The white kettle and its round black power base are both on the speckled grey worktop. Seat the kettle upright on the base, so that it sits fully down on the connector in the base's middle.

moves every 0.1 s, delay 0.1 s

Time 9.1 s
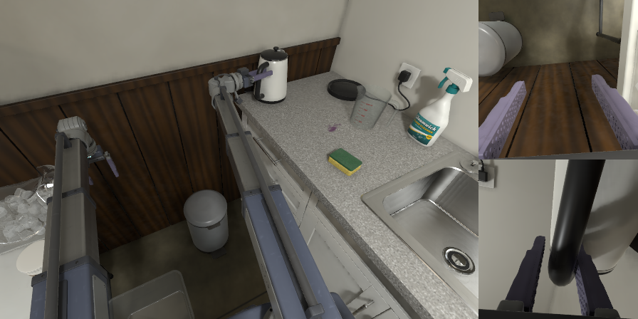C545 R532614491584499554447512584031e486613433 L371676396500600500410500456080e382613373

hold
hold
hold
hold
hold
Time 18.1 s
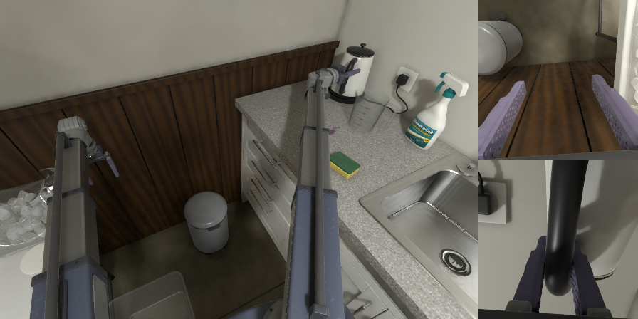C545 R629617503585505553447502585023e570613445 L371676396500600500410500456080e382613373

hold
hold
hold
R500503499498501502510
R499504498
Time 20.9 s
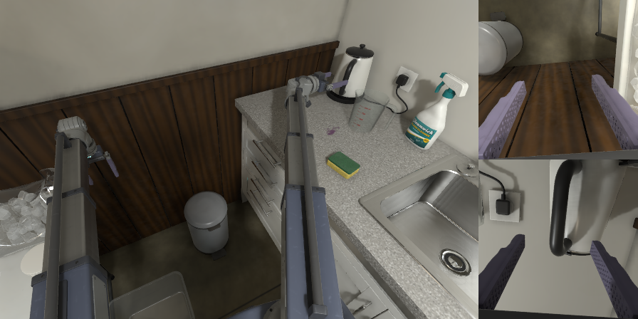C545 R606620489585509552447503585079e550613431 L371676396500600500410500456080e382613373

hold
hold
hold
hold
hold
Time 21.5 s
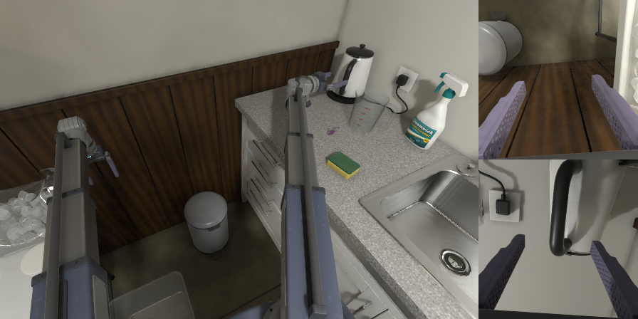C545 R606620489585509552447503585079e550613431 L371676396500600500410500456080e382613373

done
